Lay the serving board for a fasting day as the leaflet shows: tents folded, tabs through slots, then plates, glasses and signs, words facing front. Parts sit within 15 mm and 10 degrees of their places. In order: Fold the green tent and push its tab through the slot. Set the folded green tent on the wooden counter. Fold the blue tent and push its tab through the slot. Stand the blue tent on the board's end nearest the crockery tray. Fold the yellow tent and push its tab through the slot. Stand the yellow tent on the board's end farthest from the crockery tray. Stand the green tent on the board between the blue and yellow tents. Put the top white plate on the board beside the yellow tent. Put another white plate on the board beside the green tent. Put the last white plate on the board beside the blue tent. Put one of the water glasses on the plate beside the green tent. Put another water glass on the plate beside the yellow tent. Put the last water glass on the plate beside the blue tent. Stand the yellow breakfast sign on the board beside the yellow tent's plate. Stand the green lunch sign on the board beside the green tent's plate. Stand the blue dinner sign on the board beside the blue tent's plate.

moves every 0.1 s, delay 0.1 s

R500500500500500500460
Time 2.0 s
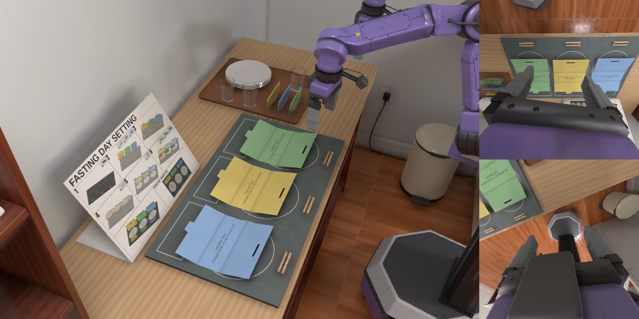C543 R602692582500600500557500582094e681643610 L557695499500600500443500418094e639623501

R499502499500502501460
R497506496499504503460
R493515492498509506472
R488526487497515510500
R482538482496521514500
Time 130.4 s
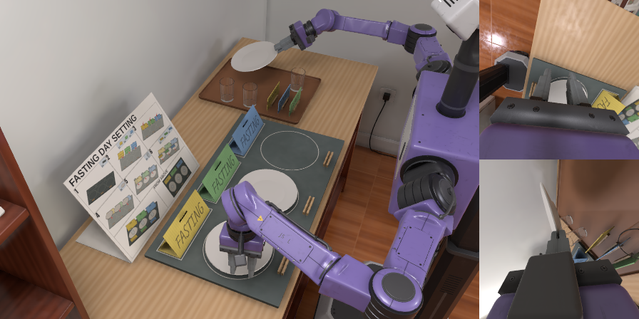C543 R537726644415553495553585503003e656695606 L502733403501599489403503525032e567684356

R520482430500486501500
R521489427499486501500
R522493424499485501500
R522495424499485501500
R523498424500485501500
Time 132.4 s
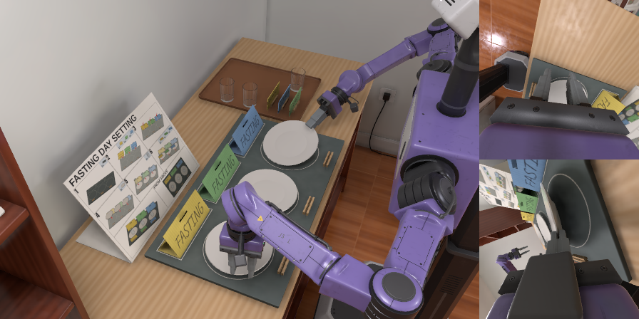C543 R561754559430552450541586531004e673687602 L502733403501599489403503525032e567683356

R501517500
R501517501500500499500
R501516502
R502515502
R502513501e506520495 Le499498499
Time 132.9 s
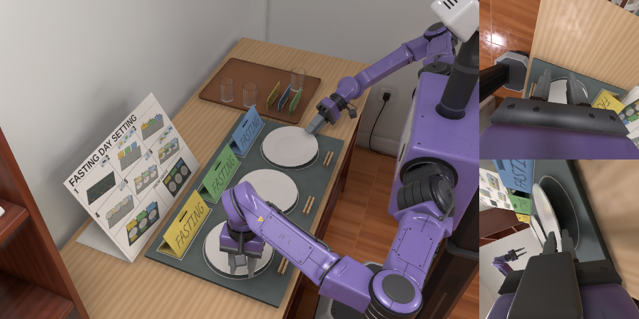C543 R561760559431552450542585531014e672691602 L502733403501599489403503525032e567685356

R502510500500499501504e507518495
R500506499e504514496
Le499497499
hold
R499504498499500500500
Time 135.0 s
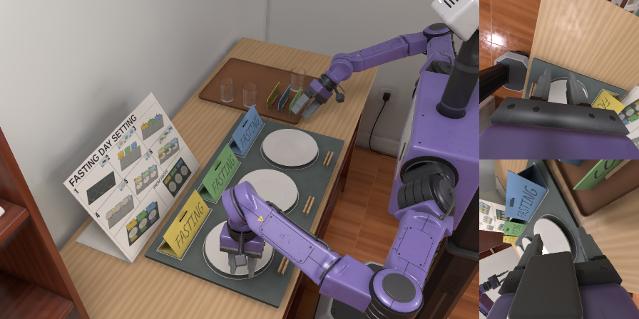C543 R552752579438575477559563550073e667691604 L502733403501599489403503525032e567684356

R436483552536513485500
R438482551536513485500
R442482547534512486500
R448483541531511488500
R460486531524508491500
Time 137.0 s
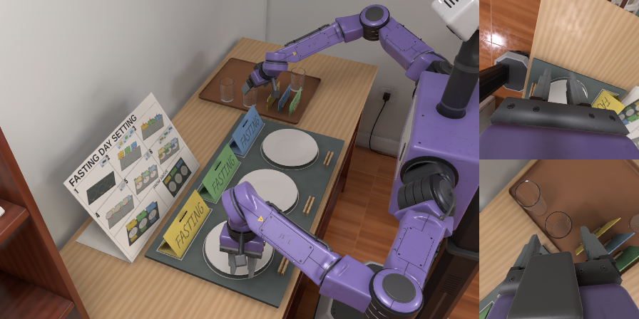C543 R515748611469582548584500555082e610674596 L502733403501599489403503525032e567684356

R487534519
R489530517
R492521513
R494514508
R497507504
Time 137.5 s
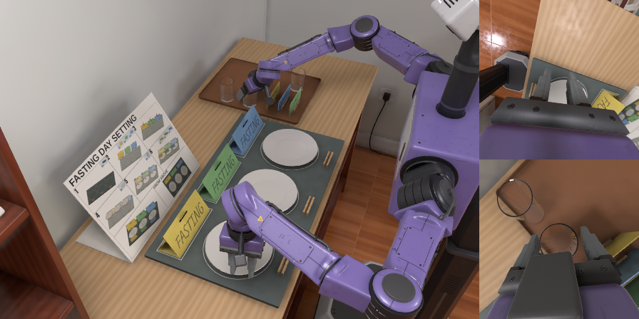C543 R510761619469582548584500555082e604682593 L502733403501599489403503525032e567684356

R498503502
hold
hold
hold
R501500500500500500469
Re502503502
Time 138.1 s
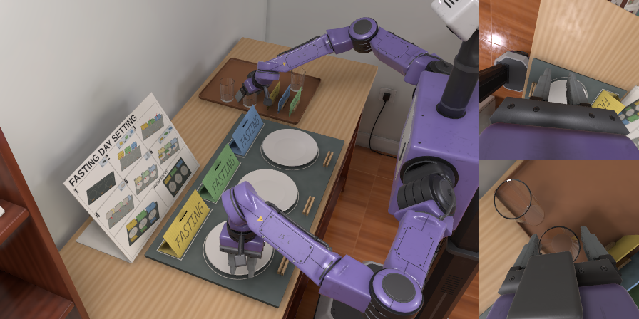C543 R509762620469582548584500555082e603683593 L502733403501599489403503525032e567684356

hold
R500500500
R500498500
R500495500
R500487500
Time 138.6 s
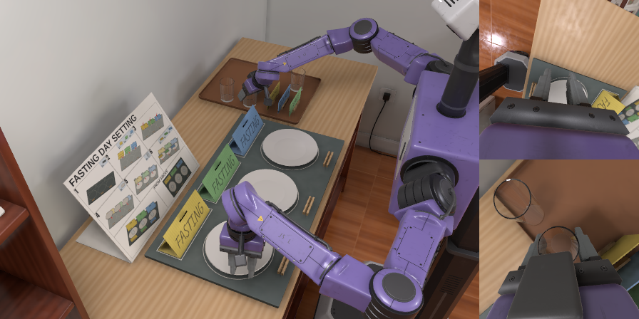C543 R509762620469582548584500555061e604684593 L502733403501599489403503525032e567684356

R500477500
R500470500
R501466500
R500468500
R500475500
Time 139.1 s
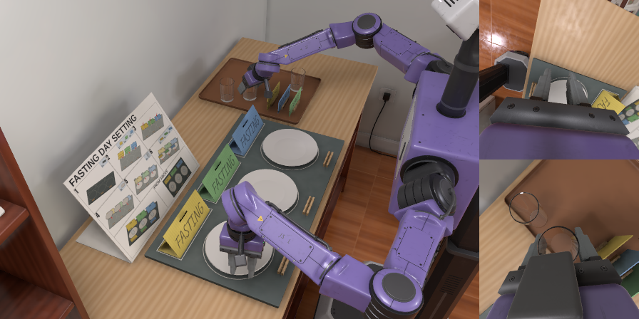C543 R509753620468582548584500555061e606680594 L502733403501599489403503525032e567684356

R500484500
R500491500
hold
hold
hold
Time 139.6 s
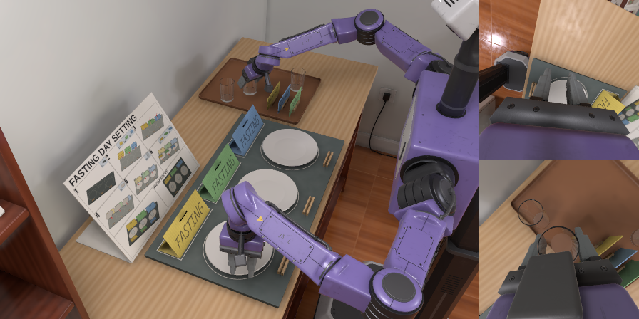C543 R509747620469582548584500555061e607677594 L502733403501599489403503525032e567684356

R501497495
R502493489
R503486477
R504481465
R505477451
R506476440
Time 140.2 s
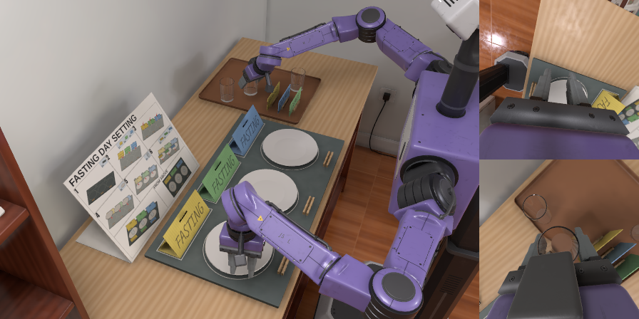C543 R510744614468582548584500555061e607674594 L502733403501599489403503525032e567684356

R507479433e494482490
R508484429
R508489428
R508492426
R508494426
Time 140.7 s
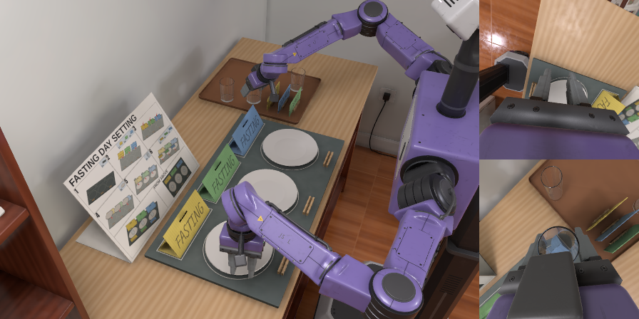C543 R512737592468582548584500555061e605667590 L502733403501599489403503525032e567684356

R508495425
R508497426
R508499426
R508501426e474497466
R508503426
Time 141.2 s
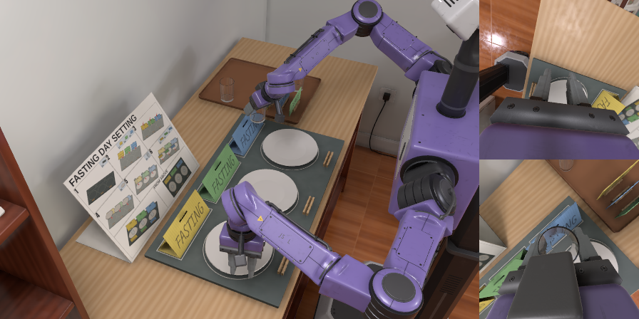C543 R515735559469582548584500555061e596662579 L502733403501599489403503525032e567684356

R509504426
R508506426
R509508427
R508512428
R508518430
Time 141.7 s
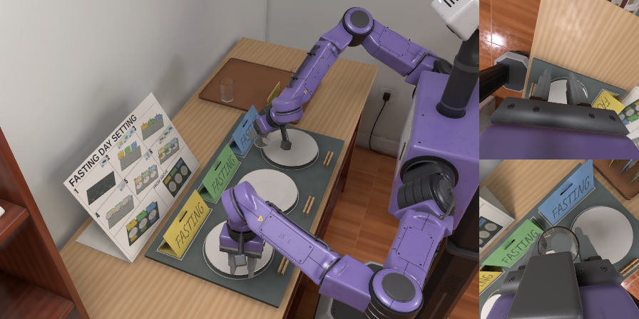C543 R517737530469582548584500555061e585662563 L502733403501599489403503525032e567684356

R507524434
R506530442
R505534452
R504536466
R503534479
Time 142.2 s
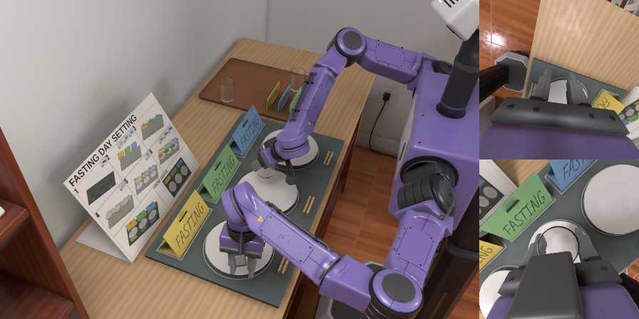C543 R519745507469582548584499554061e577668544 L502733403501599489403503525032e567684356

R502528489
R501521496
R500514499
R500508500
hold
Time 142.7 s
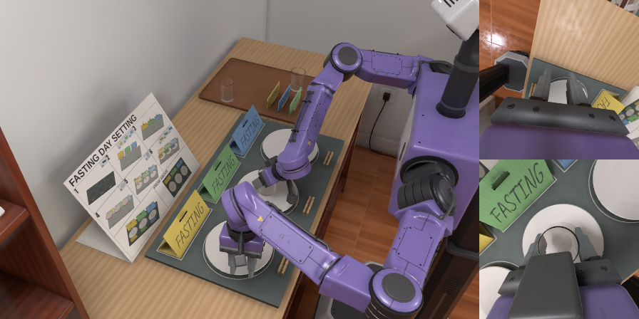C543 R520757499469582548584500555061e575675538 L502733403501599489403503525032e567684356

R500501500500500501517
hold
hold
R500500500500500500500
hold
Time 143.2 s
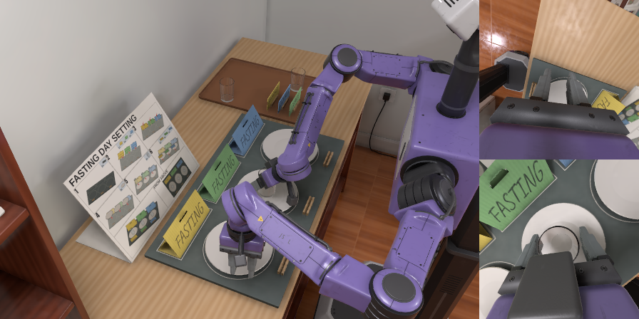C543 R520758499468582548584500555078e575676538 L502733403501599489403503525032e567684356

hold
R502496498
R504491495
R508481489
R512472484
R515463481499501501500e504481495
R515459483498503502500
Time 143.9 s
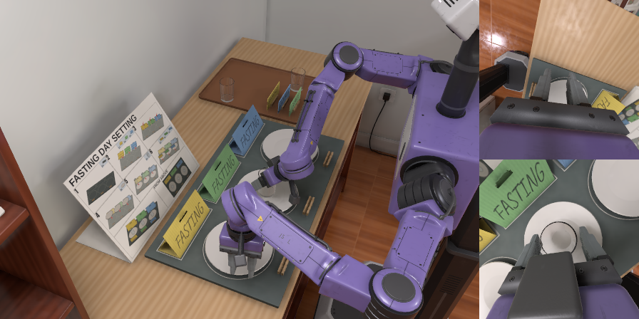C543 R522754496468582548584500555078e575673537 L502733403501599489403503525032e567684356

R511463496495509506500
R504470513492516511504
R495480535487525518500
R488488553484531523500
R483493565481536527500
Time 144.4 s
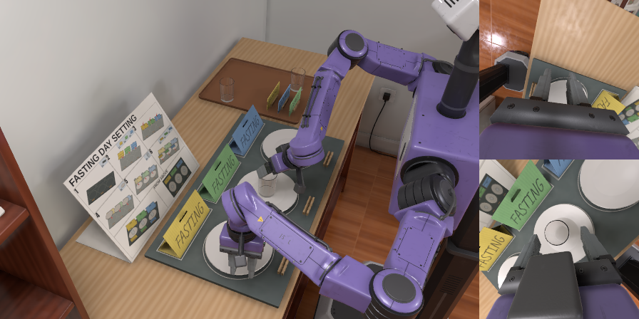C543 R525741495467582547589510545082e578666542 L502733403501599489403503525032e567684356

R482495572480538529500
R481495574479539529500
R481495574479539530500
R481495574479540529500
R481495575480540530500e527521551
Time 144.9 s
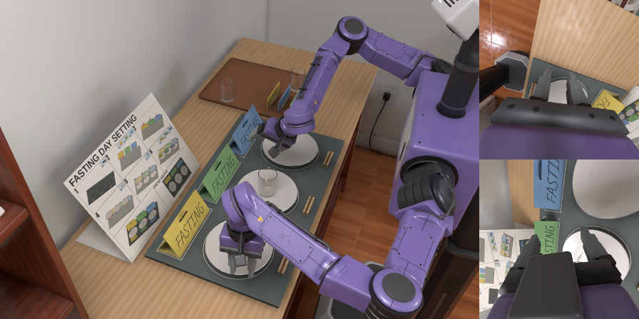C543 R518737524458579544584552486082e584669567 L502733403501599489403503525032e567684356

R481495575480540529500e528525547
R481496575480539530500e528525541
R481499576480539530500e528525536
R481501576480539530500e527526531
R482502576479539530500
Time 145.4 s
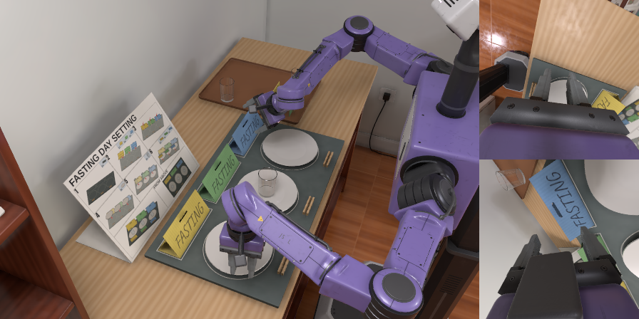C543 R512736550452574547542566438082e596678585 L502733403501599489403503525032e567684356

R482503576479540530500
R482504576480540530500
R482506575480539530500
R483509574480538529500
R484513573480537529500
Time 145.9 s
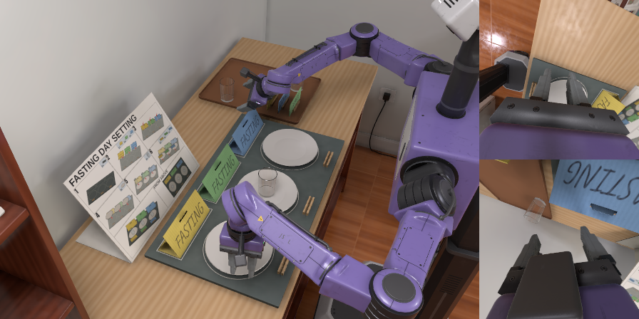C543 R504737584451567555469545417082e604688593 L502733403501599489403503525032e567684356

R485516568482535527500
R487517559484531524500
R490514544488523518500
R493510529492516512500
R496506516496509507500
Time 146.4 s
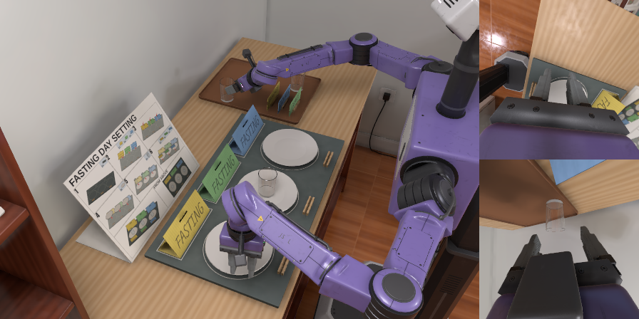C543 R499743610455565561424507436082e605697594 L502733403501599489403503525032e567684356

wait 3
R500500500
hold
hold
R497503503
R494508508
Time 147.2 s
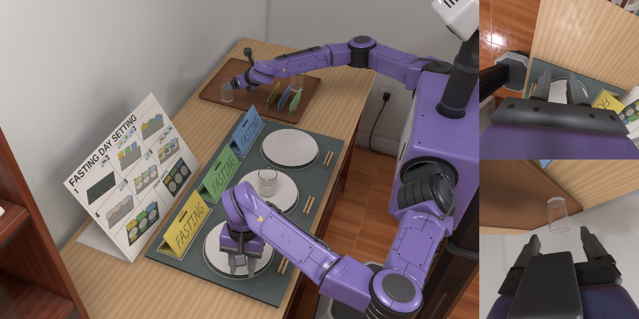C543 R498745614456564563418500442082e604699593 L502733403501599489403503525032e567684356

R489516515
R484522522
R480528527
R479530529
R480529528
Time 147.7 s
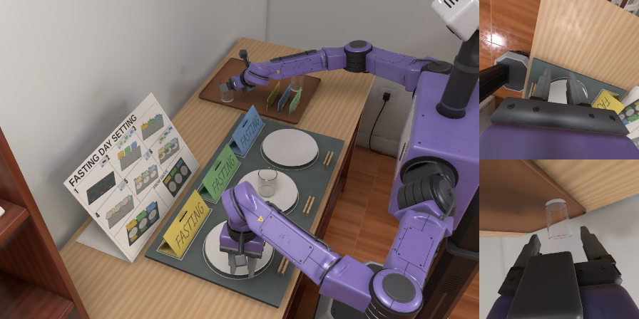C543 R494749619456564563418501442082e600702589 L502733403501599489403503525032e567684356

R482526525
R487519518
R492513512
R496506506
R498503503
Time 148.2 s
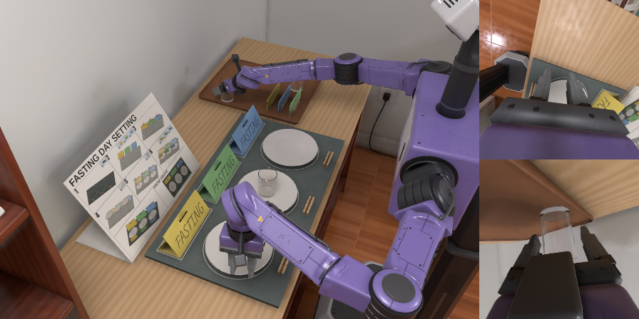C543 R487760629456564563418501442082e591707578 L502733403501599489403503525032e567684356

hold
hold
hold
R500500500500500500469
hold
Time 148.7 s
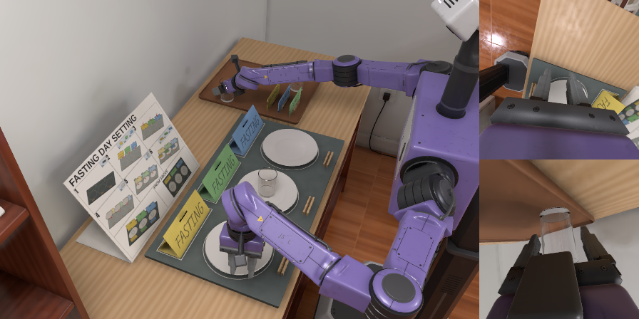C543 R486761630456564563418500442082e590707577 L502733403501599489403503525032e567684356

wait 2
R500499500
R500496500
R500491500
R500482500
R501473500
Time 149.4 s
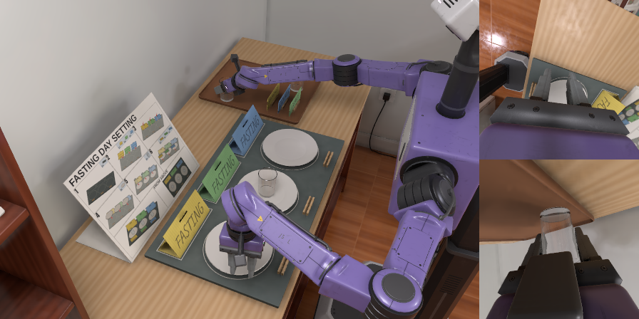C543 R486760630456564563419500442061e590707577 L502733403501599489403503525032e567684356

R501467500
R501466500
R500471501
R500479500
R500488500
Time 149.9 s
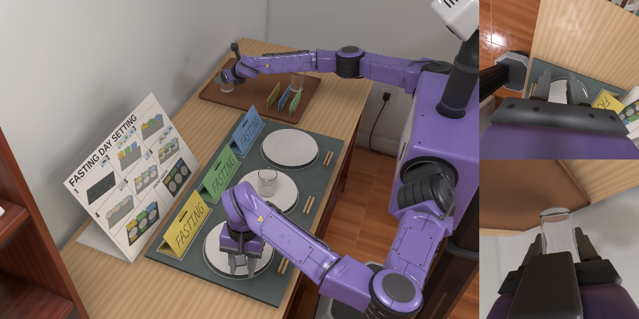C543 R486749630456564563418500442061e592702582 L502733403501599489403503525032e567684356

hold
hold
hold
R500497494500498500500e503503503
R501494486500496500500
R501489471500492500500
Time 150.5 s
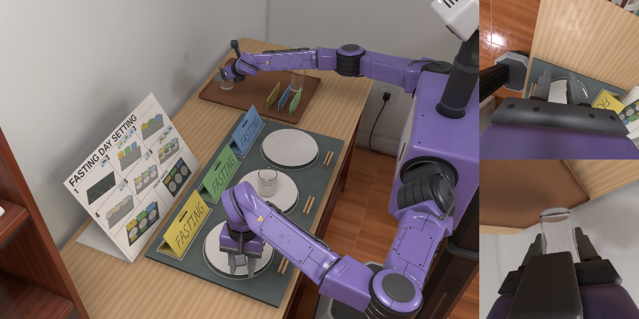C543 R486746630456564563419500442061e593700582 L502733403501599489403503525032e567684356

R502484457500487500500
R502480442500483500500
R503478432499480500500
R503480425499478500500
R503483421499477500500
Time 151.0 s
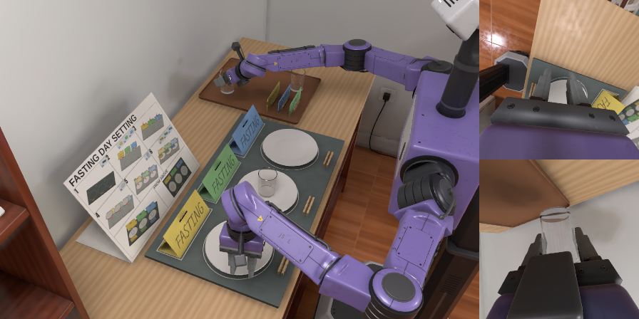C543 R486740613445564554430500429061e600699589 L502733403501599489403503525032e567684356

R504488419500476500500e508499507
R504492418500476499500e504501503
R504495417500476499500
R504495417500475500500
R504496416500475500500
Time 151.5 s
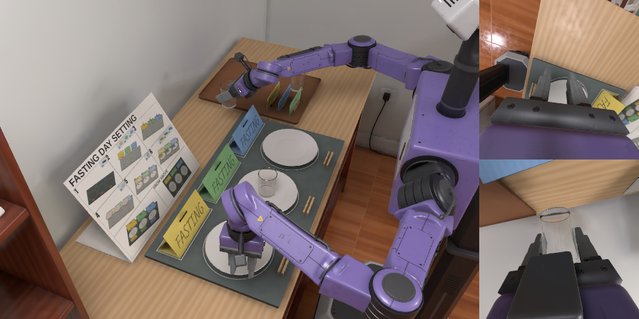C543 R487735581432564534455500411061e603698592 L502733403501599489403503525032e567684356

R505496416499475500500
R505496416499476500500
R505497417500476500500e487504488
R506498417500476500500e484504485
R506499417500475500500e483506483
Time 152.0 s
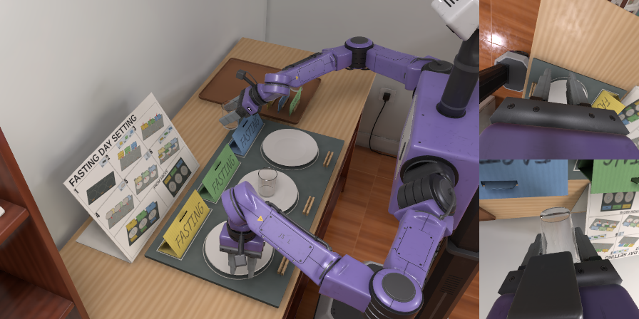C543 R488734552424564513484500401061e600698589 L502733403501599489403503525032e567684356

R507500417500475500500e481505480
R507501417500475500500e480507477
R507502417500476500500e479506474
R508503417499476500500
R508503417499476500500
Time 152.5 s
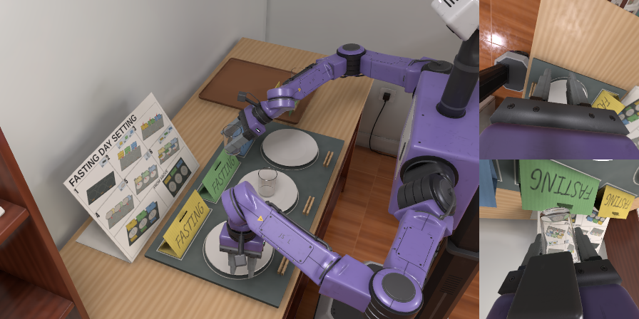C543 R490734519425564487517501402061e592700582 L502733403501599489403503525032e567684356

R509504418499476500500
R509504418500476500500
R509505419500476500500
R509507419500476500500
R509511421500476500500
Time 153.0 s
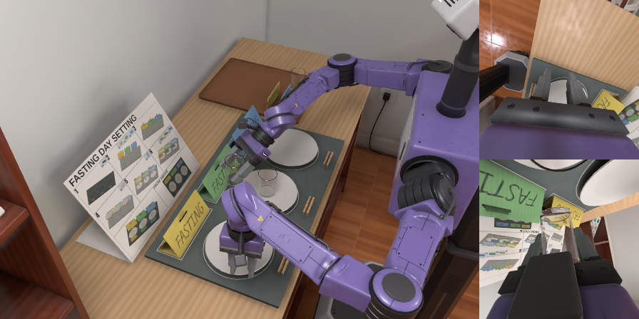C543 R492736483434564461551500414061e583702568 L502733403501599489403503525032e567684356

R509516422500477500500
R509521425500478500500e489515446
R508526431499480500500e493518446
R508530440499482500500
R506532456499487500500
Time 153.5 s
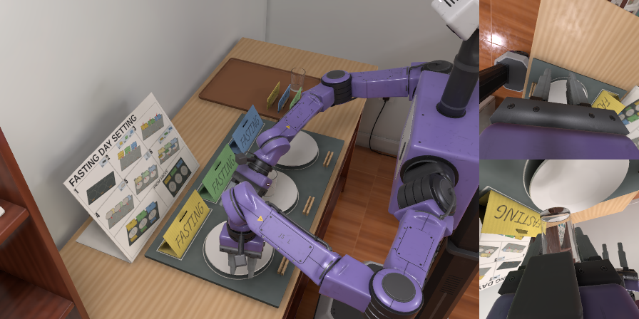C543 R495743452450565443575500434061e577705548 L502733403501599489403503525032e567684356

R504532471500491501500
R502529485
R501524494
R500516499500499500500
hold
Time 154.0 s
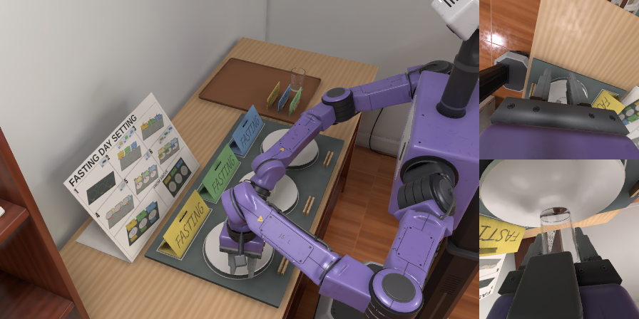C543 R496754439457564437583501444061e577711535 L502733403501599489403503525032e567684356

R500504501
R500501501500500500517
hold
hold
hold
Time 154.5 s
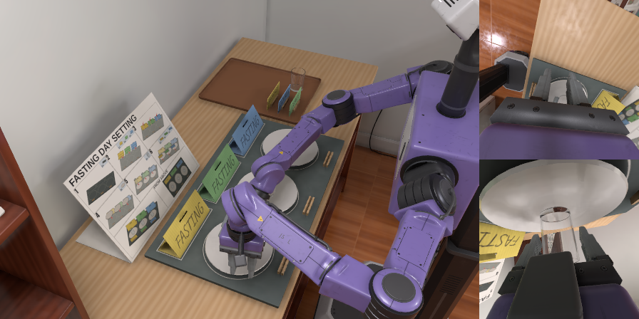C543 R497757439458564436583500445078e578713535 L502733403501599489403503525032e567684356

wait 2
R502497503
R505493507
R510485515
R515478523
R519471532
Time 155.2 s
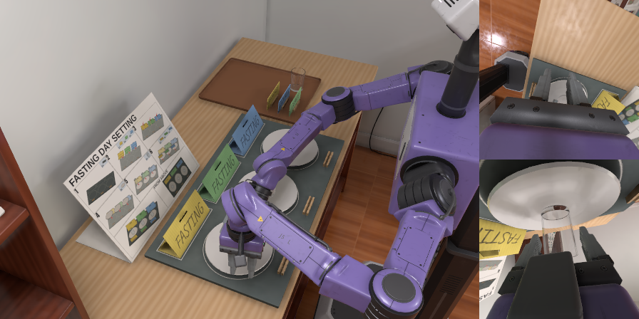C543 R498755441457564436583500445078e578712538 L502733403501599489403503525032e567684356

R523467538500501499500
R523469545500504497500
R523475552500507495500
R522484561500511493500
R521491568500515491504e524493556
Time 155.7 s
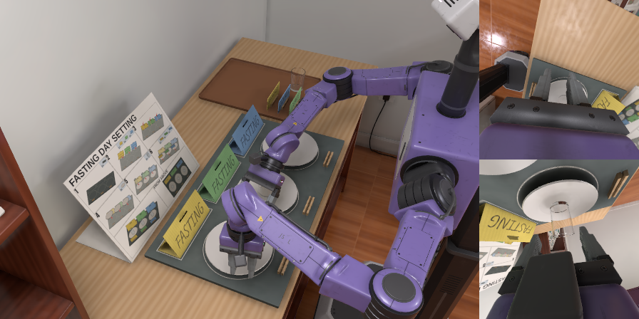C543 R507743458456565438580498441078e580707558 L502733403501599489403503525032e567684356

R520498573501518489500e528494554
R519501576501520488500e531494551
R519502577501520488500e534494548
R519502577501520488500e537492546
R519502577501520487500
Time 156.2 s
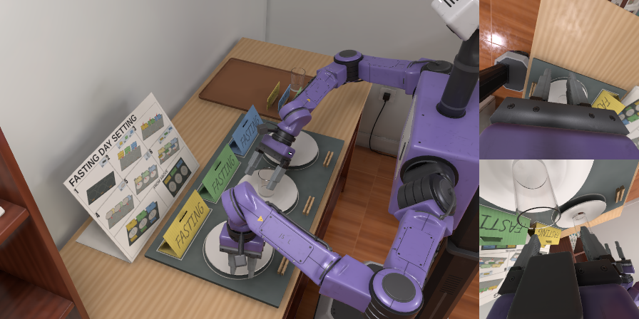C543 R515742487452572450562488423082e591704579 L502733403501599489403503525032e567684356

R520503577501521487500
R520503577501521487500
R520503577501521488500
R520503578501521488500
R520503578501521488500
